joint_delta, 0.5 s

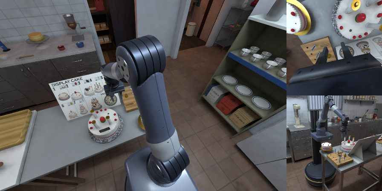R joints -14 33 86 1 60 14, 499 114 216, 0 1 -100, 0 100 1, 44. Torso joints 537. Base. Camera 13 125 779, 60 -24 -76, -37 -93 0

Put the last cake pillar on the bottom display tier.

R614606344497548388500 B500500500
